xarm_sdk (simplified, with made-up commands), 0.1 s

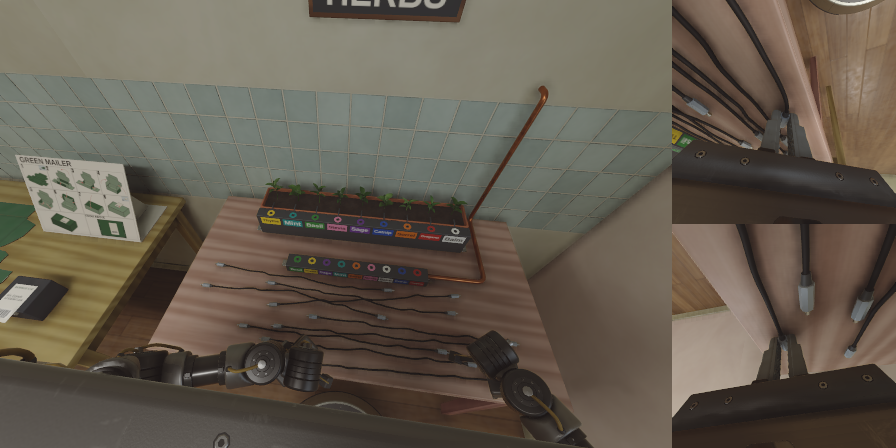R 287 -399 18, -5 -47 -88, 100 2 -7, 11. L 281 162 17, 28 36 -89, -82 58 -2, 11. Base. Camera 126 9 803, 62 8 -78, 12 -99 0
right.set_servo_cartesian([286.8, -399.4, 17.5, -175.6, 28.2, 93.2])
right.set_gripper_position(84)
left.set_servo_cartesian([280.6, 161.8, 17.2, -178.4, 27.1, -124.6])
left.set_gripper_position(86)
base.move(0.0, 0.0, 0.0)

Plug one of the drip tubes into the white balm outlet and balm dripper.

right.set_servo_cartesian([291.1, -399.6, 32.2, -179.6, 27.8, 90.0])
right.set_gripper_position(0)
left.set_servo_cartesian([283.9, 161.3, 32.1, -173.1, 22.9, -116.1])
left.set_gripper_position(1)
